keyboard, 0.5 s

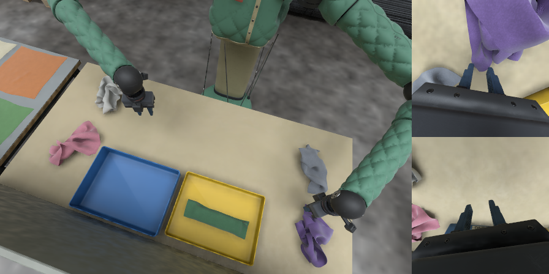R -234 708 416, 0 100 1, 100 0 1, 38. L 463 810 39, 0 100 0, -94 0 -35, 30. Base. Camera 847, 3 92 40, 100 -4 0

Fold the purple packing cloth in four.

L> f22 s1
